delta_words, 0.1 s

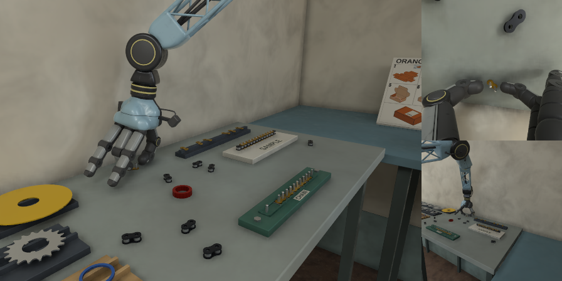R -190 289 716, -17 98 -3, -39 -9 -91, 32, tips 0 -28 158, 30 118 163, 0 27 160, -30 123 158. Camera 1159, 0 30 95, 100 0 0

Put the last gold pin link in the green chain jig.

R up 12 open 1t500500500i500505496m500500500r500501498
